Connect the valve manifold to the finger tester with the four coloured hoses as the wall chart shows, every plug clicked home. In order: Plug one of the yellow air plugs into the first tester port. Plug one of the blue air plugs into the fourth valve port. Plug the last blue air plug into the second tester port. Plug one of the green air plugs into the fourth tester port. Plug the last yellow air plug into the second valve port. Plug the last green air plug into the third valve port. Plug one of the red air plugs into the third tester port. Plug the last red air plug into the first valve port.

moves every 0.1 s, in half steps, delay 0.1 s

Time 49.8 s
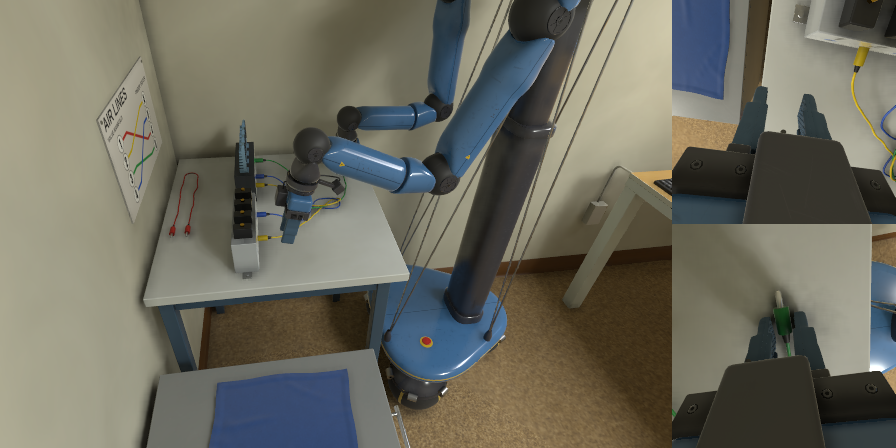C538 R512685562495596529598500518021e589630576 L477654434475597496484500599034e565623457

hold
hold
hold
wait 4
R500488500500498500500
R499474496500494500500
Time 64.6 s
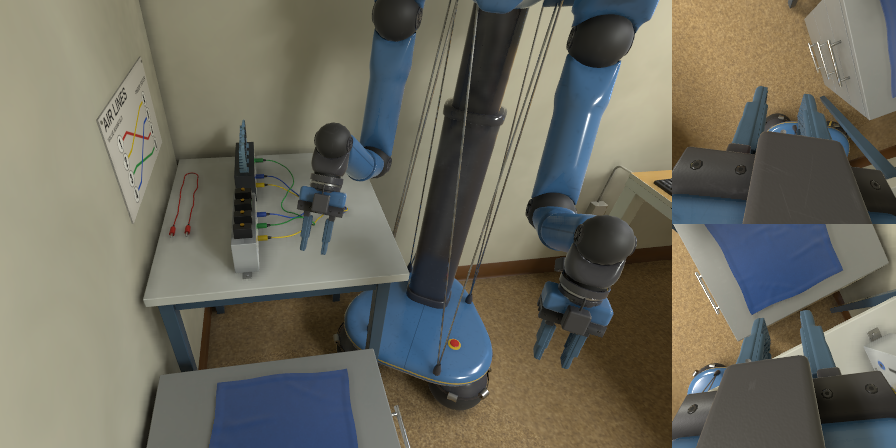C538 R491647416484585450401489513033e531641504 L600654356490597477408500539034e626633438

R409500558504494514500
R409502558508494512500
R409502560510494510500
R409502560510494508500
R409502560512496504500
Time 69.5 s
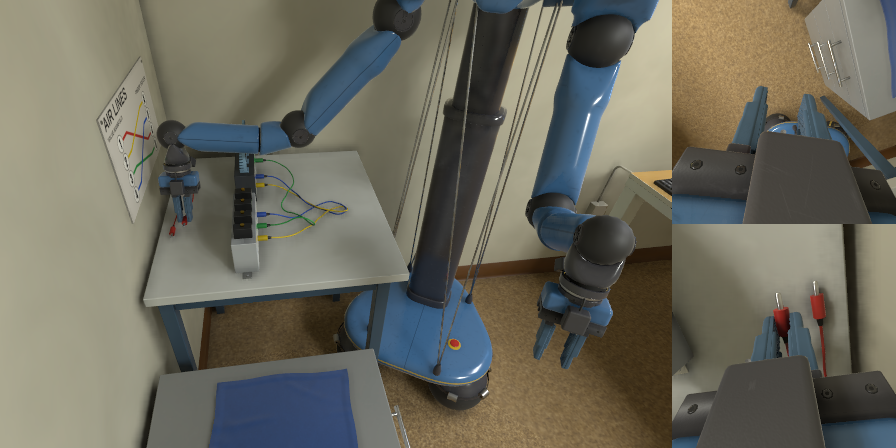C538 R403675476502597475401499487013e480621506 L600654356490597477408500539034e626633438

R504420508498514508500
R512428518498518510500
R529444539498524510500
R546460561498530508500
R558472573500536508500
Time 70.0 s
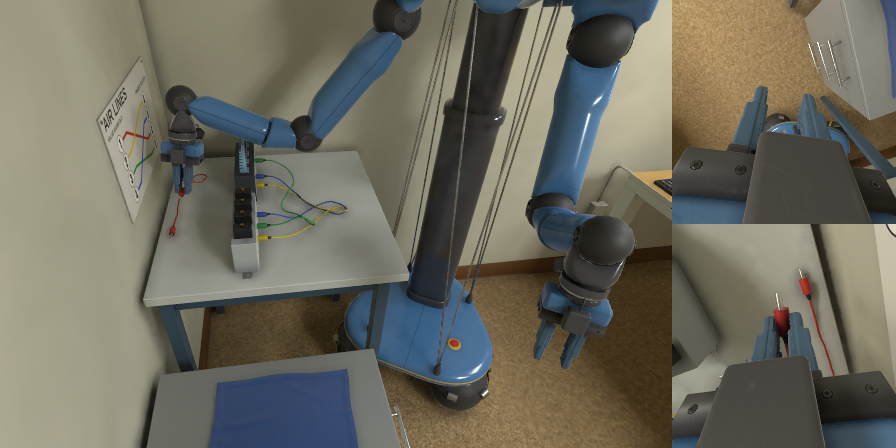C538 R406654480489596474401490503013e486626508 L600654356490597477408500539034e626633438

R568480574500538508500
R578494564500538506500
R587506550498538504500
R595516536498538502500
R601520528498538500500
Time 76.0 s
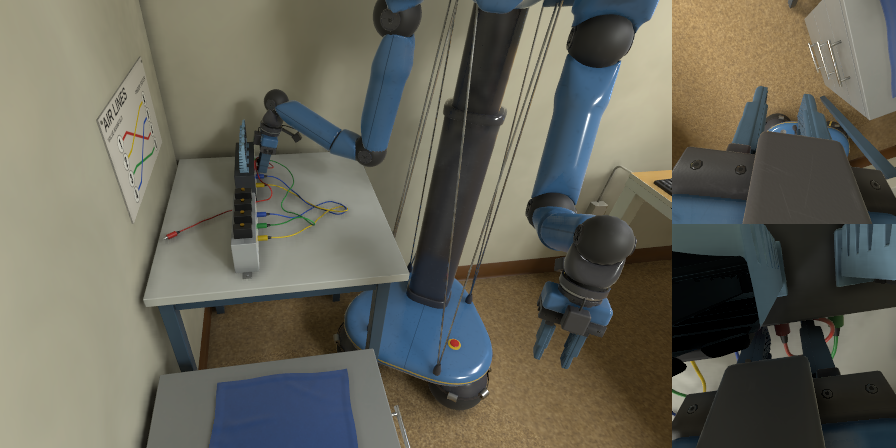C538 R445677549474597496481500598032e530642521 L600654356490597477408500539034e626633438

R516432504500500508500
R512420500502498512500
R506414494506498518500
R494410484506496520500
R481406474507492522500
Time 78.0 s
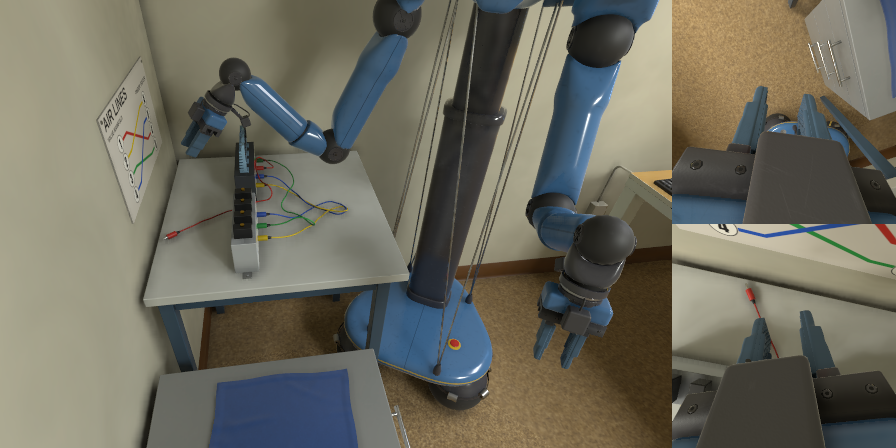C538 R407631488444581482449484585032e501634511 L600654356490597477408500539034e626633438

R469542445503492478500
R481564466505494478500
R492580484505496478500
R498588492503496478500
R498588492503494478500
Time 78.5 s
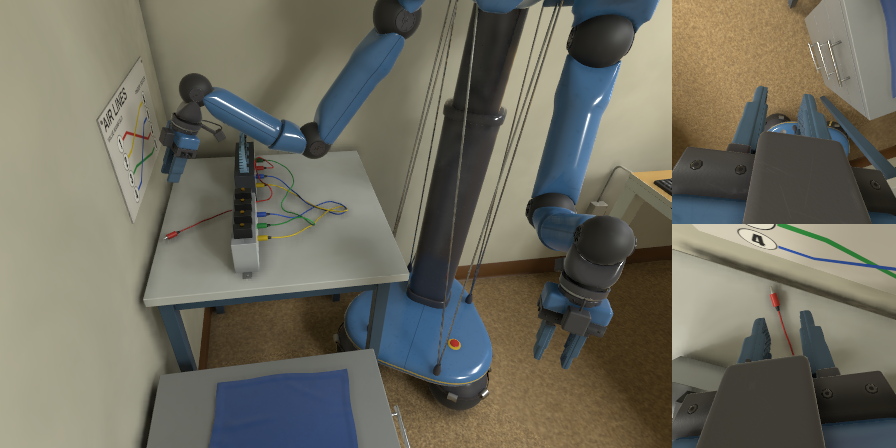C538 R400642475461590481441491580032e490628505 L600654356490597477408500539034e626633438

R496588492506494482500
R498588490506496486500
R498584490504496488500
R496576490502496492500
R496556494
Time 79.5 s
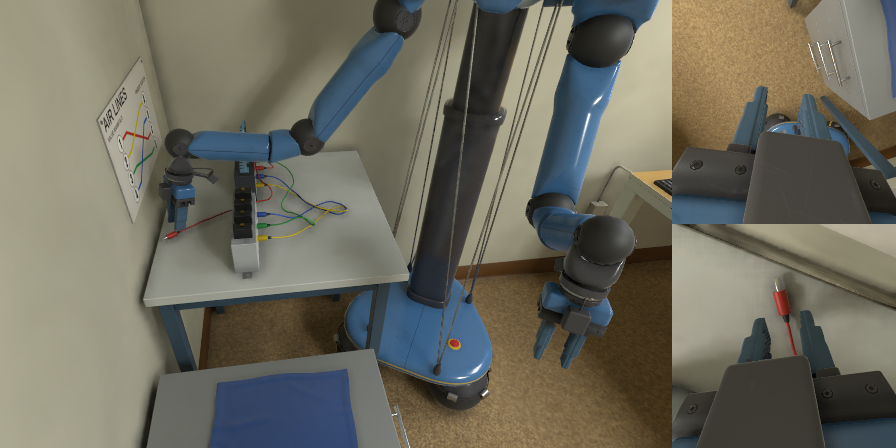C538 R398678471481597484436500576032e486625503 L600654356490597477408500539034e626633438

R496508498500496500489
R492518494500492500500
R490526492498490500500
R490530490498490500500
R492524494
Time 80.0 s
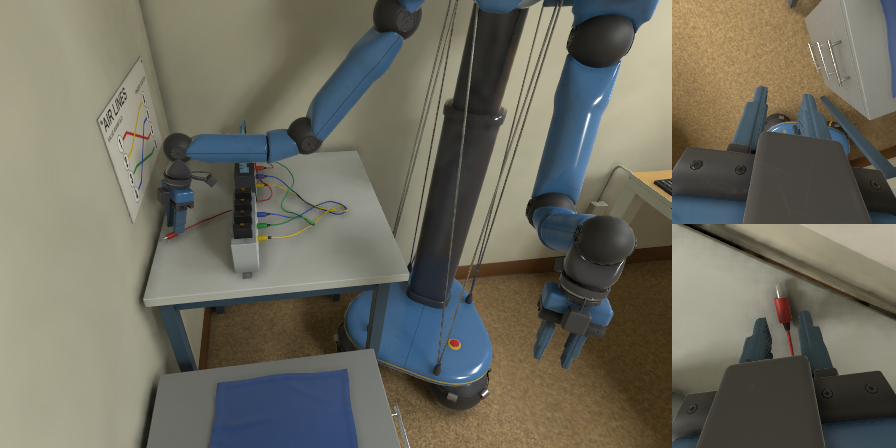C538 R396682470482597483432500573023e484623502 L600654356490597477408500539034e626633438

R496512496
hold
hold
R500500500500500500478
hold
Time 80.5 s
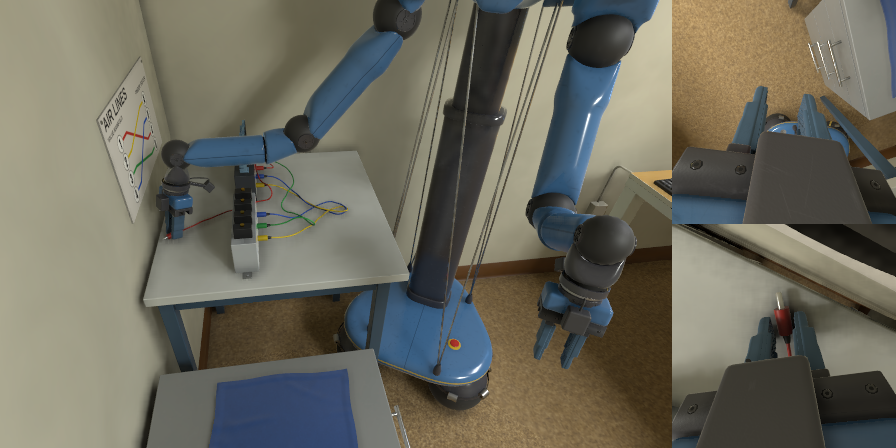C538 R395685469482597482430501572021e483622502 L600654356490597477408500539034e626633438

hold
hold
hold
hold
R500486500
R500470500
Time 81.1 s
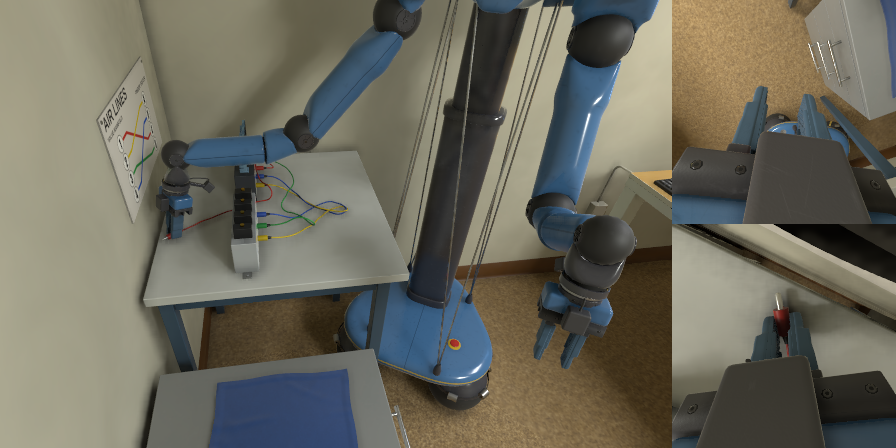C538 R395685469482597482430501571014e482622502 L600654356490597477408500539034e626633438

R500448500
R500428500500502500500
R500416500500504500500
R500412500500504502500
R498410500498502502500
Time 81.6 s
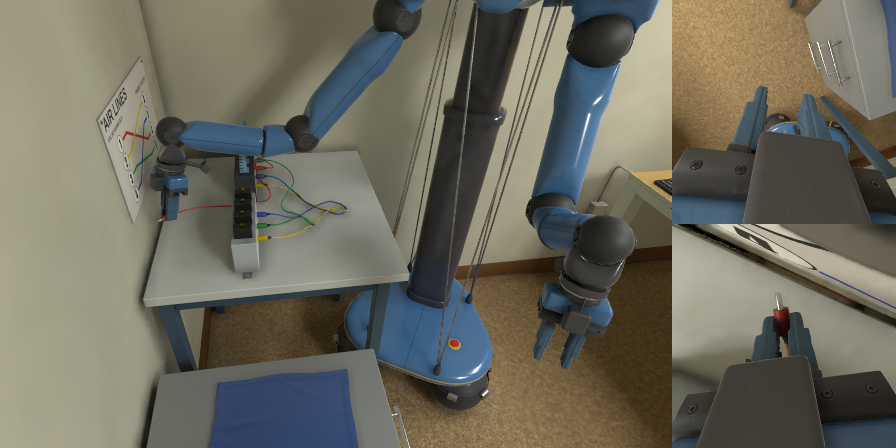C538 R395667469481597482432500573014e483622502 L600654356490597477408500539034e626633438

R500414502498502504500
R510422514498504504500
R521434527498506504500
R539452549498508506500
R556468569498510506500
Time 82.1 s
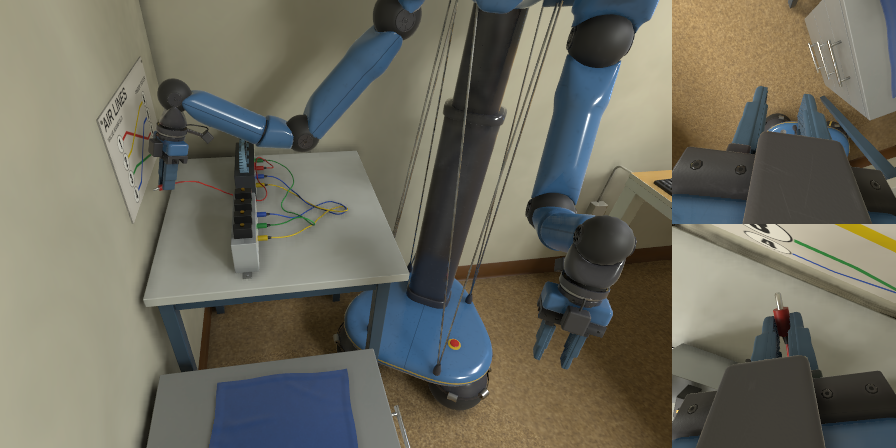C538 R398646473476595481435498576014e482622502 L600654356490597477408500539034e626633438

R564478578498510506500
R566480580500510506500
R570488576500512504500
R576498566500512504500
R585514548500512504500
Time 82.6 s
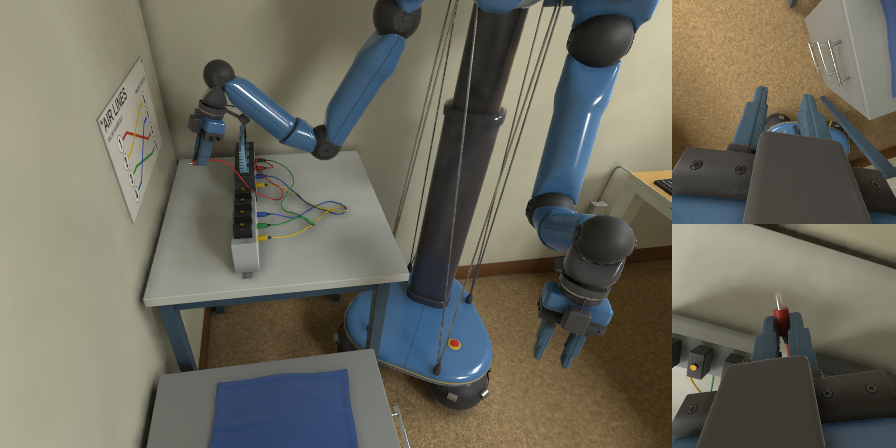C538 R417641494468593483443496582014e497633511 L600654356490597477408500539034e626633438

R595526534500512502500
R599534526498512500500
R601536522498510500500
R601536520500510500500
R598536516500512498500
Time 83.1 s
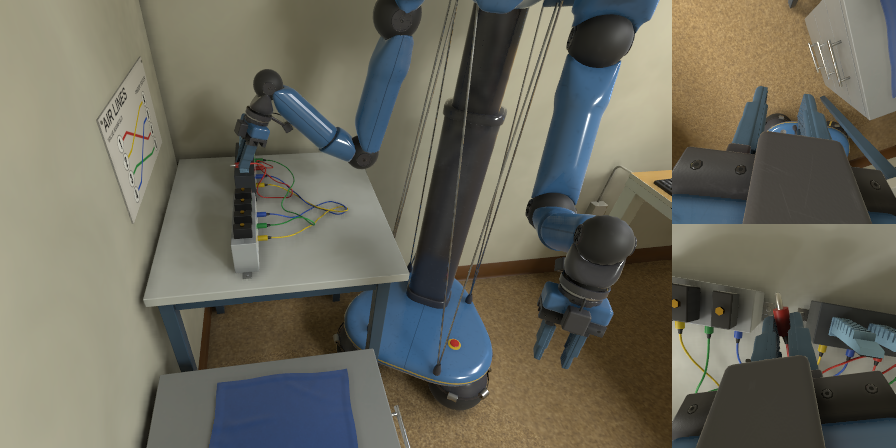C538 R443648502464592486452495588014e524642516 L600654356490597477408500539034e626633438

R586536494498512496500
R571534468496512494500
R556532439496512492500
R542530415496510492500
R536530405496510492500
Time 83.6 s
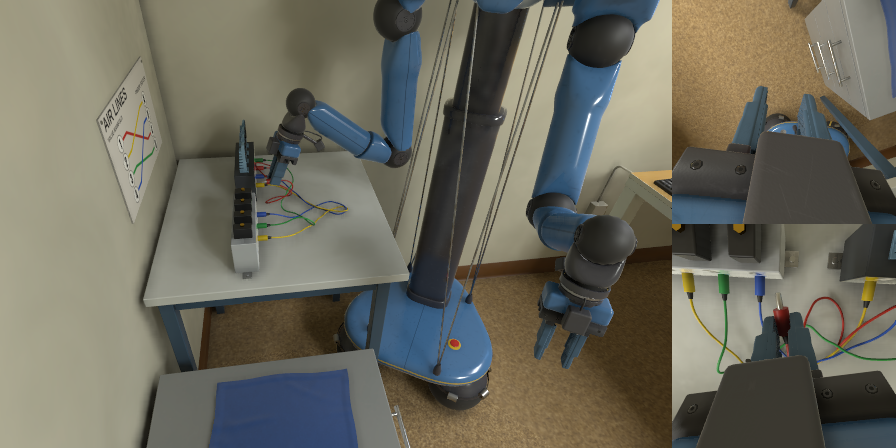C538 R463657493467594488463499593014e548642520 L600654356490597477408500539034e626633438

R534530403498512492500
R534528401500512492500
R534528399500510492500
R534528399500510492500
R530530403500510494500
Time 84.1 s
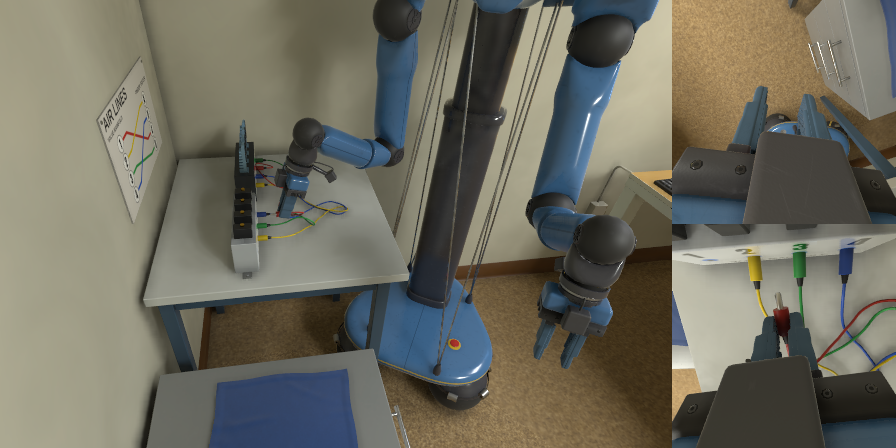C538 R472665466472596491473501596014e543642522 L600654356490597477408500539034e626633438

R512532418502510496500
R492532434502510496500
R475532457
R463530477500504498500
R468522491
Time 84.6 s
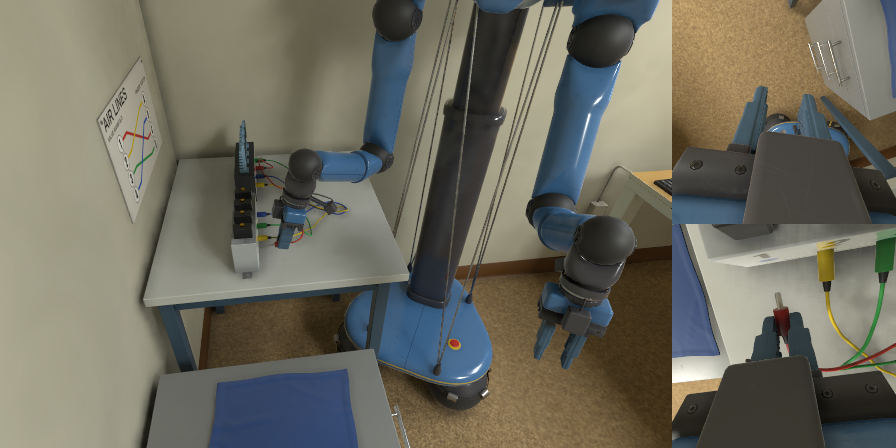C538 R472675449475597495481500598014e534642512 L600654356490597477408500539034e626633438

R480512496
R492504498
hold
hold
R500500500
hold
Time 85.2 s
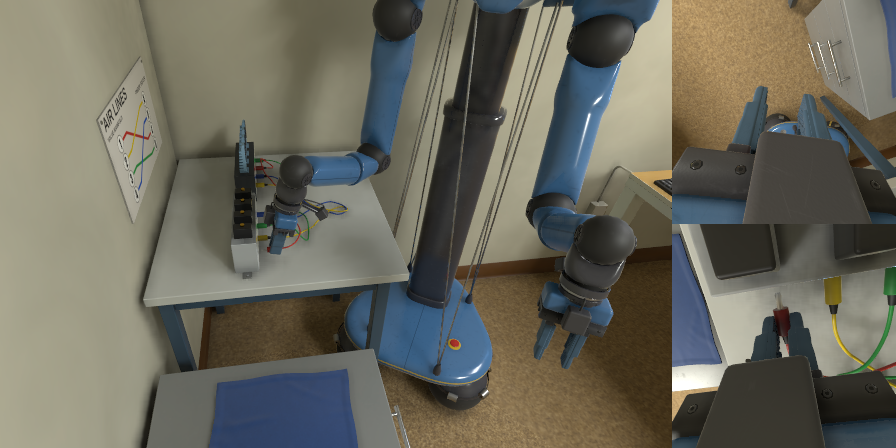C538 R468677448475597495482500598014e532642510 L600654356490597477408500539034e626633438

R496500500
R492500498
R488500496
R484500496500500502500
R482500496
R480500498
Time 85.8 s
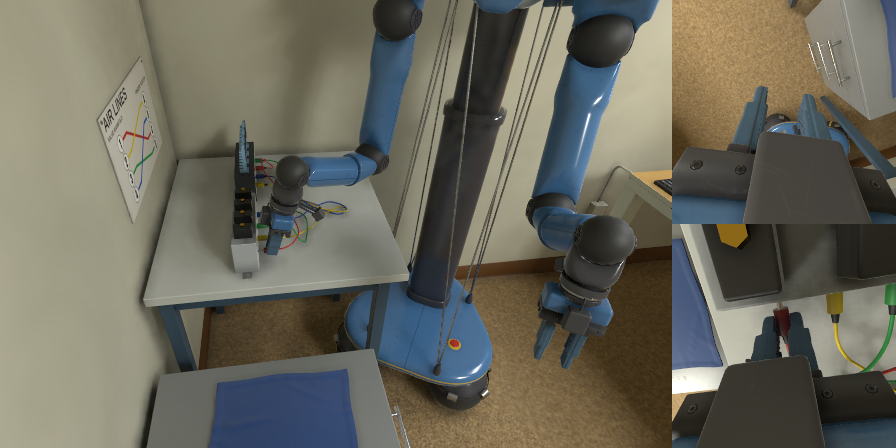C538 R465677447474596495481500598014e530642508 L600654356490597477408500539034e626633438

R478500499
R474500499500502500500
R474500497
R474500497
R482500498
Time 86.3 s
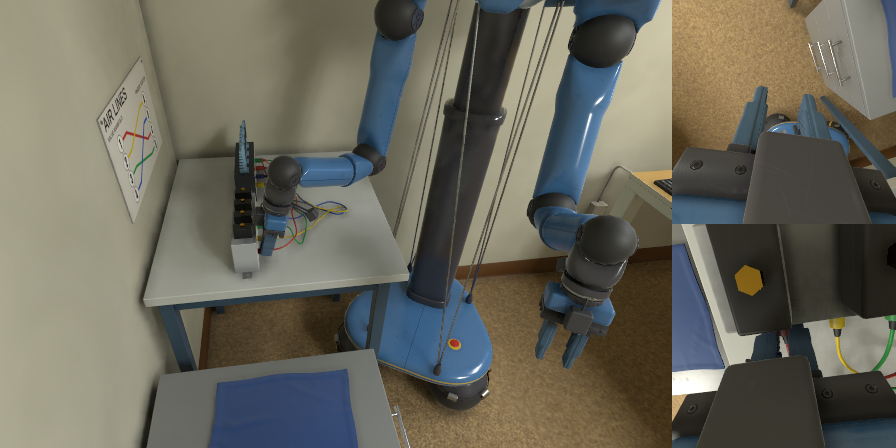C538 R462677446476597495481500598014e528641506 L600654356490597477408500539034e626633438

R488500500
R494500502
R500500504
R502500504
hold
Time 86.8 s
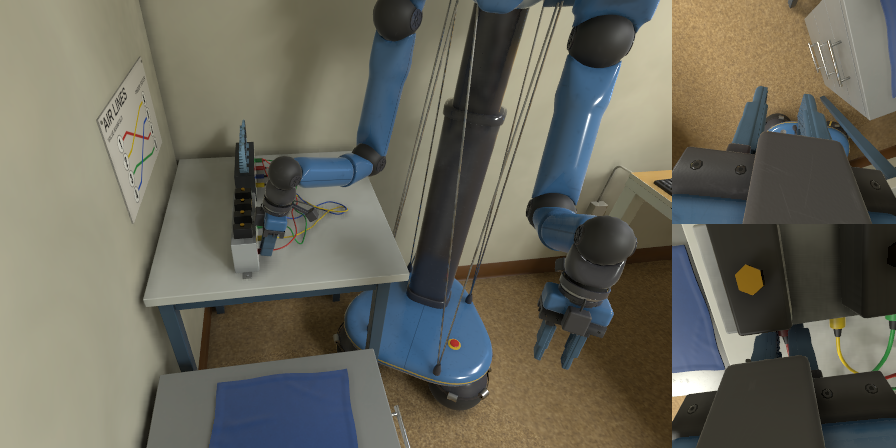C538 R462677446475597495481500598014e528641506 L600654356490597477408500539034e626633438

hold
R498500504500500500519
R496500504
hold
hold
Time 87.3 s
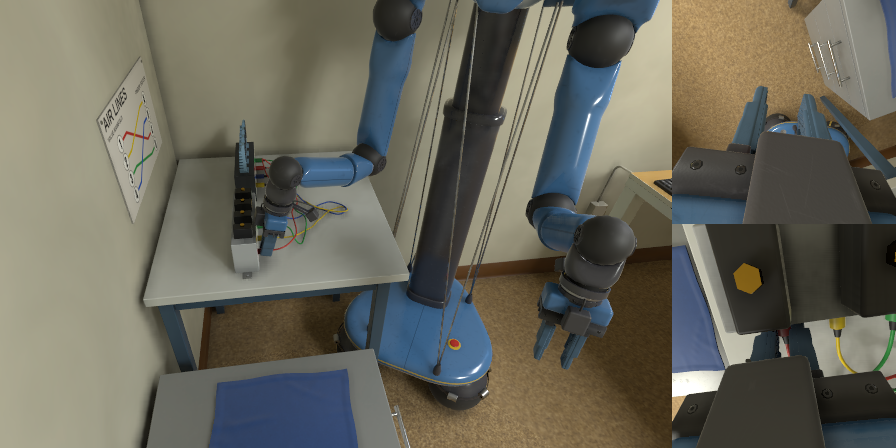C538 R462677446475597495481501598022e528641507 L600654356490597477408500539034e626633438

hold
R502498500
R508490500500502502500
R514478502
R520464510500504504500
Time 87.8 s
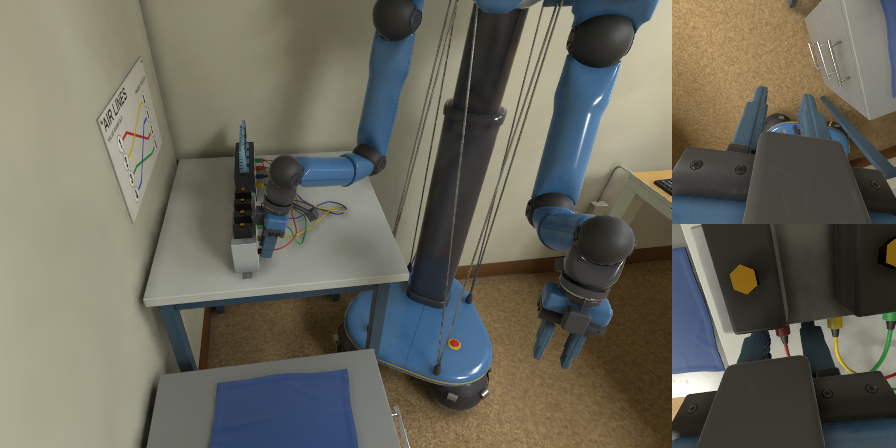C538 R462676446474596495482500598033e529642507 L600654356490597477408500539034e626633438

R524452517498508508500
R525450529498514512500
R521452543498518516500
R517454552498520518500
R515456558500522520500
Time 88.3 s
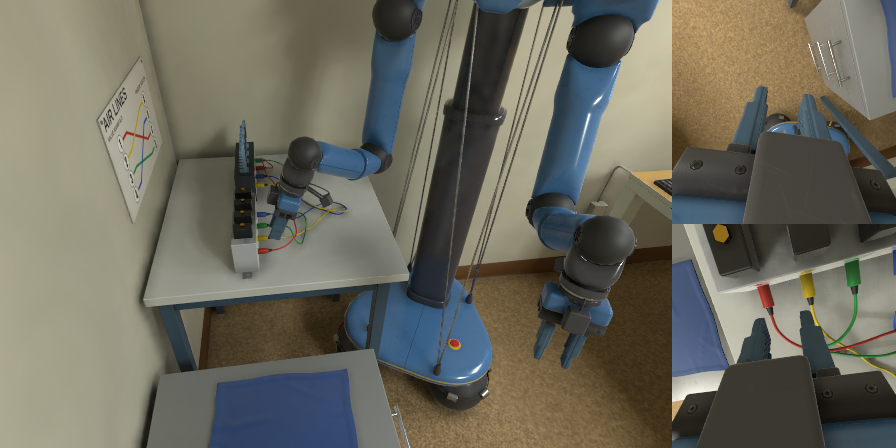C538 R468664453465593497492500600033e534642512 L600654356490597477408500539034e626633438

R515458556500520520500
R515462552502518518500
R511472540502516514500
R507482526500510508500
R502492512500504504500
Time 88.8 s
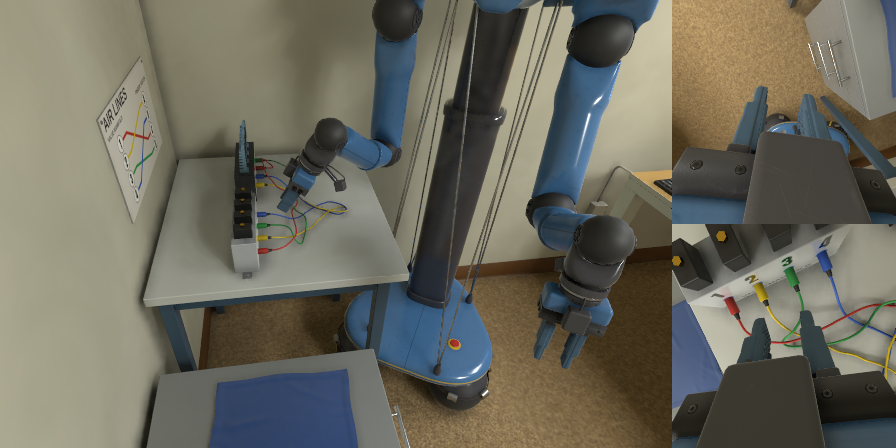C538 R472654467449586505509500600033e541643522 L600654356490597477408500539034e626633438

R500498504
hold
hold
hold
hold
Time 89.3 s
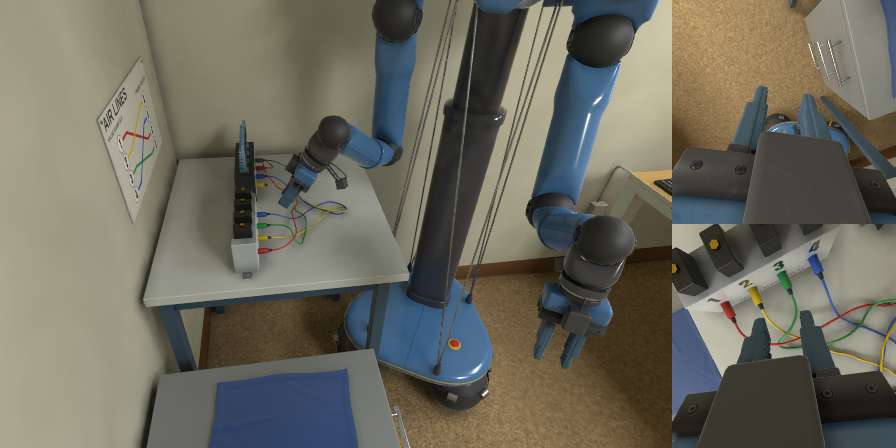C538 R473653468448585506511500599033e542642523 L600654356490597477408500539034e626633438

hold
hold
hold
hold
hold
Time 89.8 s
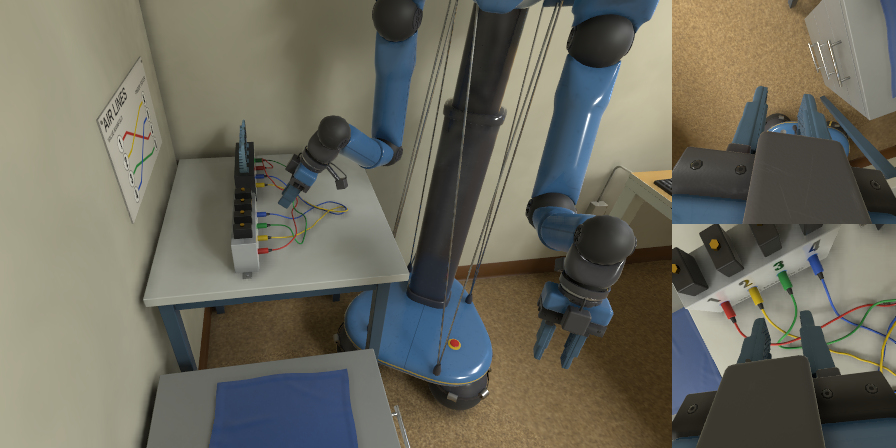C538 R473653468448585506511500599033e542642523 L600654356490597477408500539034e626633438

done
